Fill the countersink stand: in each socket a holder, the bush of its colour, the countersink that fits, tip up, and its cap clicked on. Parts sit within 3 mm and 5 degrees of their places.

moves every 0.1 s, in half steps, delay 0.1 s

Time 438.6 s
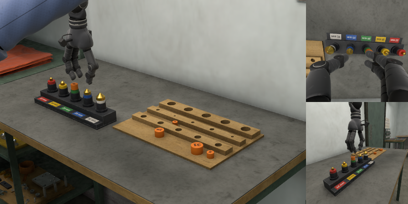C523 R433653667497600504428496569046t500465677i515534678m485534678e486534574

R582498432e529508404
R584498431e526512404
R585498429e522514403
R585498429e519514403
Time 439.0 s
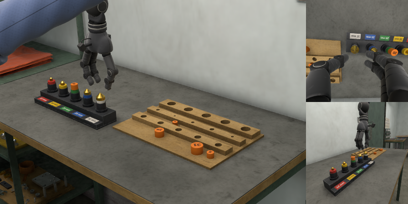C523 R450653652497600504428495569046t500465677i515534678m485534678e492536553

R584498431e514516410
R585496429e510516412
R585498429e507514409
R585498429498502499500
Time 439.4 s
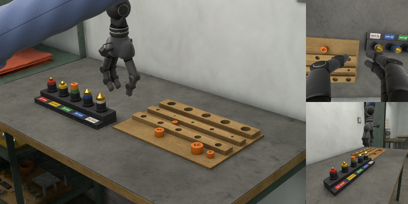C523 R469653637497600504428495569046t500465677i515534678m485534678e495538532

R584500431
R577510436
R570522442e502524441
R553536455
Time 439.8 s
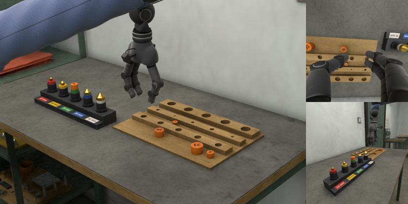C523 R487654622496600504428495569046t500465677i515534678m485534678e496543514

R537548468
R522558481
R510558490500500497500
R500550497
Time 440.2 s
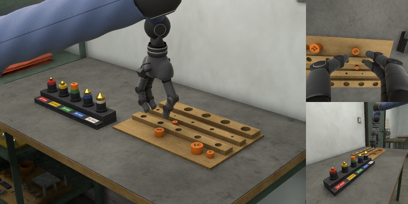C523 R496664615496600503428495569046t500465677i515534678m485534678e498549508

R497536500e506518505
R496522499
R497508500
R497500500
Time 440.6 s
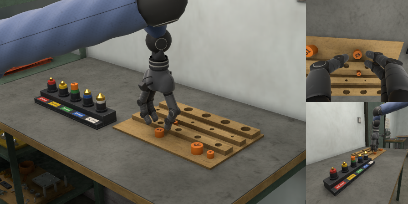C523 R497673614497600503428496569046t500465677i515534678m485534678e499553510

R497498500
hold
hold
R497504500t500506500i500495500m500494500
R497512500
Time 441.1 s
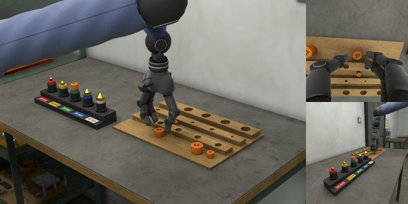C523 R497674614497600503428496569046t500465677i515533678m485533678e499553509

R498520499t500506500i500495500m500494500
R498522499t500506500i500495500m500494500
R496520499t500506500i500495500m500494500
R496512499t500506500i500495500m500494500
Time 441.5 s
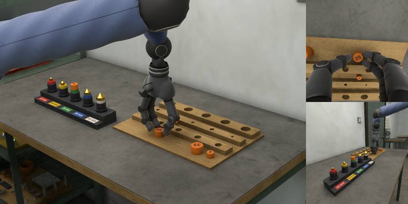C523 R497679614497600503428496569031t500473677i515527678m485526678e500555510

R497506500t500506500i500495500m500494500
R497502500t500502500i500495500m500499500
Rt500500499i500495500
Ri500495500
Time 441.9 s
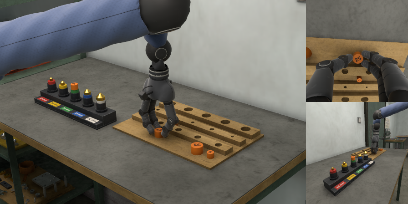C523 R497680614497600503428496569023t500477677i515522678m485523679e500557510

Rt500508498i500497499m500493498
Rt500520493i500490496m500485495
Rt500522492i500488495m500484494
R497494500i500486495m500483494
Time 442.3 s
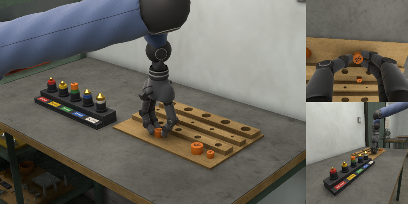C523 R497681614497600503428496569019t500479676i515520678m485522678e500557510

R497486500t500520491i500485494m500481493
R495470504t500521491e496484499
R490454507i500485494
R478436516t500522491m500480493
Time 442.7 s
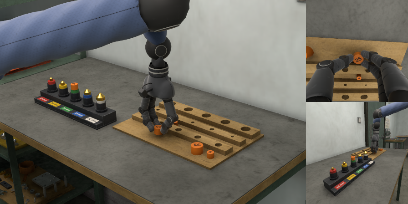C523 R496677615497600503428496569018t500480676i515520677m485522678e500555510

R466428524
R452424536t500523490i500483494m500479492e490458530
R437426545t500526488i500481492m500477491e489454544
R426432557t500527487i500480492m500476490e490458555
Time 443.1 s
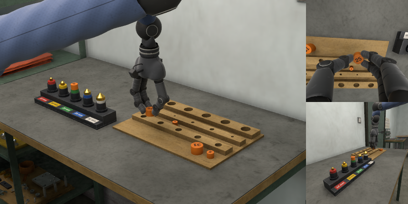C523 R489662620498600503428496570018t500480676i515520677m485522678e498547513

R420444562t500528487m500475490e491466564
R417462562e492472570
R416476564e494480574
R417490562e494488576
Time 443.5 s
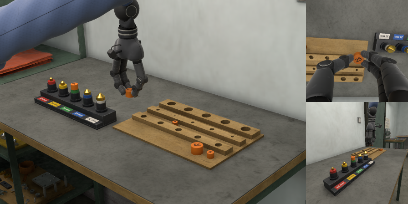C523 R472652633498600503428497570018t500480676i515519677m485522678e495538527

R417496562e493494578
R416498564e491496581
R416498564e489496583
R418498561e487496579
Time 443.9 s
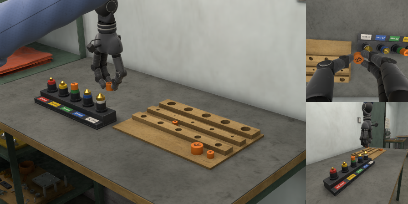C523 R455652647498600502428497570018t500480676i515519677m485522678e493535545

R419498559e485498579
R431498550e485502569
R441498543e486502557
R456500531
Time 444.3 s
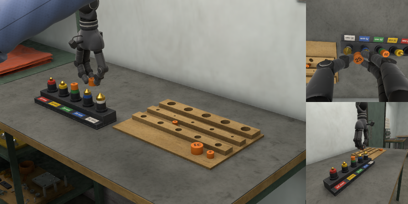C523 R440652659498600502428497570018t500480676i515519677m485522678e489533563

R469502521
R483506512
R491510505
R496510502
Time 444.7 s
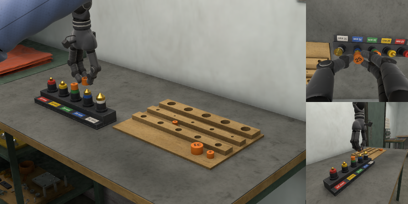C523 R435653663498600503428496570018t500480676i515519677m485522678e487533570

R497508500
R497504500500498500500
R497502500
hold
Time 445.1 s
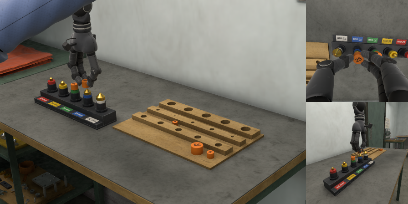C523 R435655663497600503428496569018t500480676i515519677m485522678e488535571

hold
hold
R497502500
R497506500
R497510500
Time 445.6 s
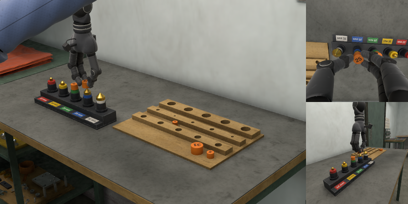C523 R435656663497600503428496569018t500480676i515519677m485522678e488535571

R499514502
R500516500
R498518499
R497514500
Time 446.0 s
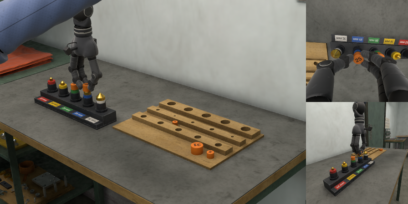C523 R435659663497600503428496569018t500480676i515519677m485522678e488538572

R497510500t500527487i500479491
R497510500e502504501
R497510500
R497510500
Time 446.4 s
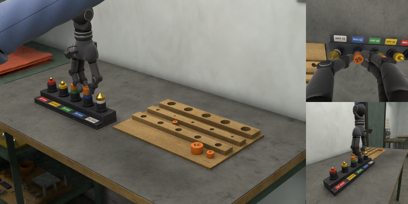C523 R435662663497600503428496569017t500480676i515519677m485522678e489539573

R497514500
R497516500
R497518500
hold
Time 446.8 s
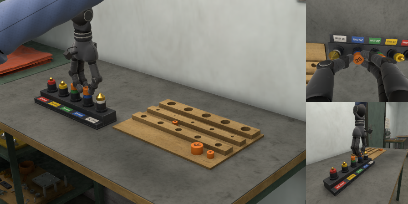C523 R435662663498600503428496569017t500480676i515519677m485521678e489539573

hold
hold
R500508500t500514494i500490497m500488496
R500500500t500501500i500500501m500499500
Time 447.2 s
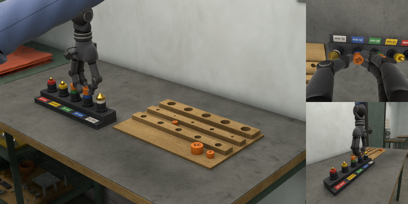C523 R435663663497600503428496569017t500480676i515518676m485521678e489540573

R498500499t500498500i500501500m500501500
R497498500t500497500i500502500m500502500
R497494500t500497500i500503500m500503500
R497486500t500492500i500508500m500507500
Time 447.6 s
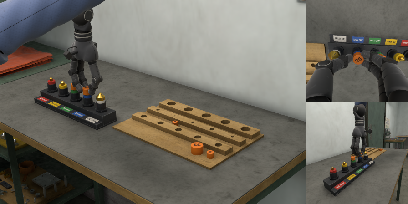C523 R435662663497600503428496569023t500477676i515521677m485524678e489539573

R498472499t500485500i500517500m500515499
R498460499t500487500i500516500m500512500
R500460497i500510500m500507500
R505466494i500502501e496480482
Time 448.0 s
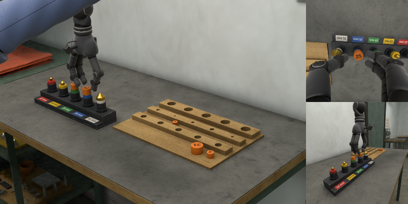C523 R435656663497600503428496569050t500463676i515537677m485536678e488537571

R515480484500498500500
R528490474500494500500
R546496460500492500500
R560498448500490500500e519504426
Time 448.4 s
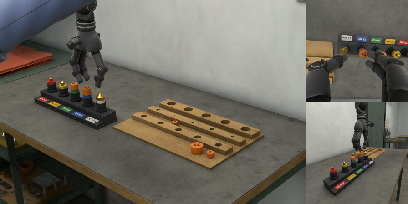C523 R440653658497600503426496567052t500462676i515537678m485537678e489534565

R572498436498488499500
R574498433498486499500
R577498433498486499500
R578498431498488499500e514512407
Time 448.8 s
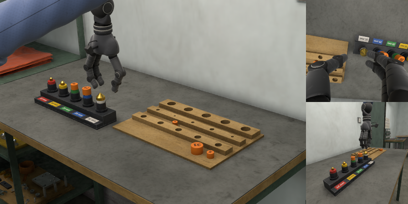C523 R455653645497600503420496560052t500462676i515537678m485537678e493535548

R578498431498488499500e510510409
R577496433500486497500e507512412
R578496431500486497500e503514417
R579498430498488499500e501516417
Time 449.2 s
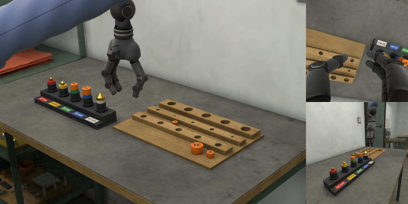C523 R473653630497600503414496551052t500462676i515537678m485537678e495538528

R578498431498488499500e500518422
R577496433500486497500e497516425
R577496433500486497500e495516431
R577498433498488499500e494518435
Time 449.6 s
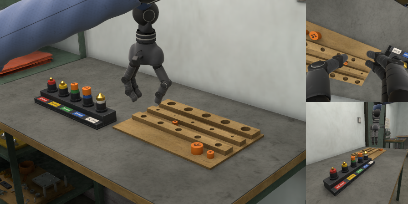C523 R490653616496600503410496543052t500462676i515537678m485537678e495541510

R578496431498488499500e494520440
R579498430497488498500e494520442
R575500432498488496500e493518447
R574502436500488497500e492518451
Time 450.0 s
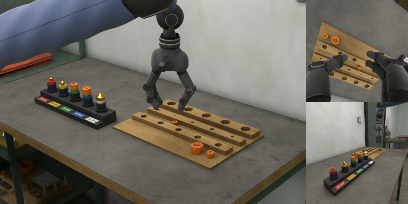C523 R507653601496600502406496534052t500462676i515537678m485537678e493544496

R568510441498488499500e495520461
R559522447498490499500e499526469
R542536462500492497500e503528480
R530548475500494497500e506528489
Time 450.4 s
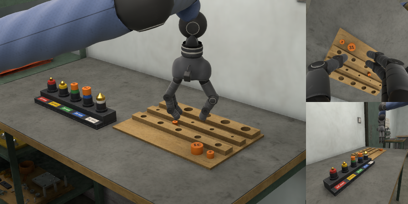C523 R521657588496600502404495527052t500462676i515537678m485537678e492548487

R515554487e508526499
R505554494
R498544499
R496534499
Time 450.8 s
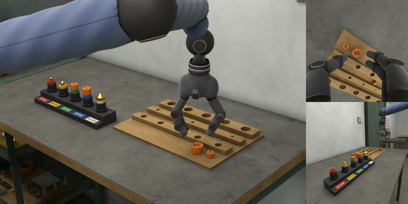C523 R525669586496600501403496524052t500462676i515537678m485537678e493553486

R497516500
R497506500
hold
R497498500
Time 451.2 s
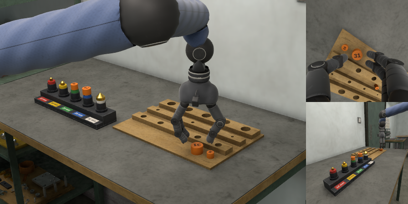C523 R525673586497600501403496524052t500462676i515537678m485537678e494556486

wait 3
R497504500t500504500i500495500m500495500
R500512500
R500520500t500504500i500495500
R500524500t500504500i500495500m500496500
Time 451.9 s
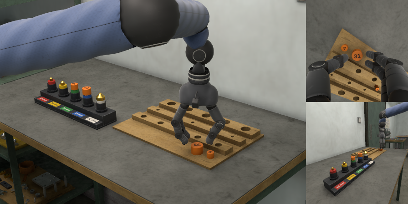C523 R525675586497600501403496524046t500465676i515533678m485534678e494557486

R497520500t500504500i500495500m500496500
R497512500t500504500i500495500m500496500
R497506500t500504500i500495500m500496500
R497502500t500504500i500495500m500496500
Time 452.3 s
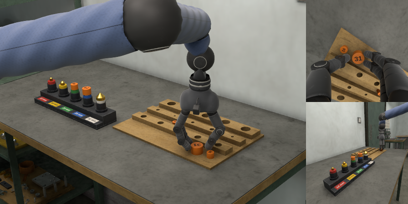C523 R525679586497600501403496525037t500469676i515528678m485529678e495559487

Rt500504500i500495500m500496500
Rt500504500i500495500m500496500
Rt500499500i500499500m500496500
R497498500t500509497i500492497m500493498
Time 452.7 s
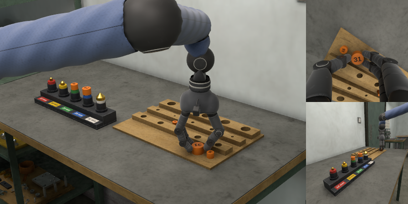C523 R525680586497600501403496524029t500473676i515523679m485525678e495559487

Rt500520492i500484494m500485495
Rt500530487i500478491m500479492
R497494500t500528488
R497492500i500477491m500479492
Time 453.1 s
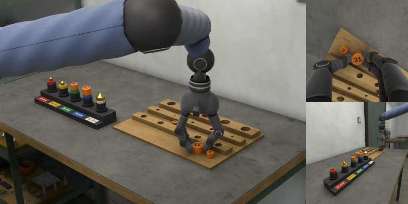C523 R525680586497600501403496524025t500475675i515522678m485524678e495559487

R494480501e498490503
R493466502
R488450509498502499500
R478438516498504499500
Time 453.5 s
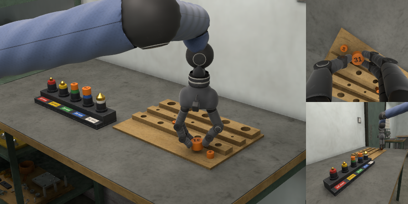C523 R525675586497600501403497525025t500476675i515522678m485524677e495557487

R466430527500506500500
R454428537500508500500e495466519
R442430546499510502500e497462530
R432432556499512502500e498460536
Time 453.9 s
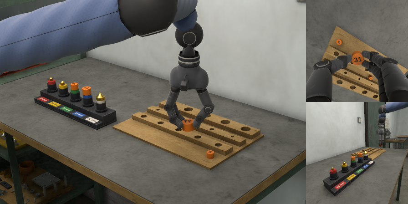C523 R517662592498600501404498529025t500476675i515522678m485523677e493551488

R425442561499514502500
R422456561499514502500
R422474561500514503500
R422486561502514501500e505484552
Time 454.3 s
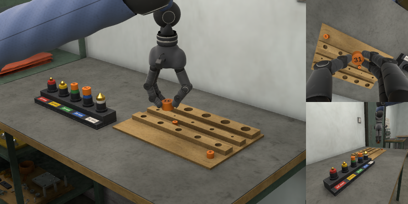C523 R502651605498600501408497539025t500476675i515522678m485523677e493543497

R422494561502514501500e506484555
R422496561502514501500e505488562
R422498561502514501500e507494563
R421498563502514501500e506494565
